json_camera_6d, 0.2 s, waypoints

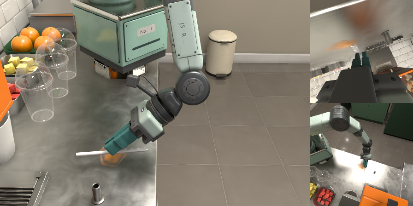R -96 97 715, -78 60 18, 8 38 -92, 8. Camera 534, 0 -83 -56
{"arm": {"position": [-0.096, 0.097, 0.715], "rotation": [0.617, 0.705, 0.348, 0.083, 0.382, -0.920], "gripper": 0.008}}

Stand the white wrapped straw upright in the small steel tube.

{"arm": {"position": [-0.097, 0.082, 0.703], "rotation": [0.654, 0.728, 0.208, 0.052, 0.231, -0.972], "gripper": 0.009}}
